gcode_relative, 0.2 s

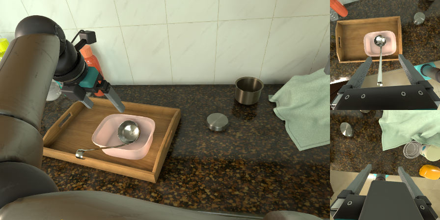R 461 -26 314, 0 0 -100, 0 -100 0, 80. L 363 553 278, 37 -5 -93, -14 -99 -1, 80. Camera -19 311 609, 73 17 -66, 14 -99 -10

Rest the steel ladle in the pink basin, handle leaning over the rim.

T2 G91 G1 X-0.5 Y-1.1 Z3.2
